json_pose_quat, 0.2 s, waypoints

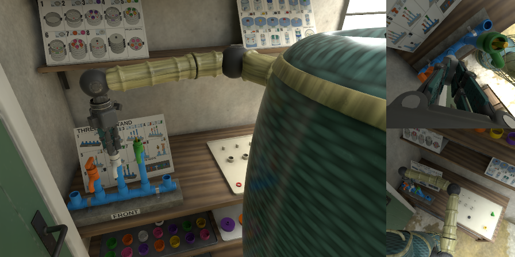R 626 346 305, 0 0 -100, -90 -43 0, 14. Base. Camera -90 328 722, 81 -34 -48, -41 -91 -4
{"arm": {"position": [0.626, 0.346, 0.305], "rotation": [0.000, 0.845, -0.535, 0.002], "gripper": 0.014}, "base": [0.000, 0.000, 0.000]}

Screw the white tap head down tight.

{"arm": {"position": [0.627, 0.346, 0.301], "rotation": [0.000, 0.844, -0.536, 0.002], "gripper": 0.000}}
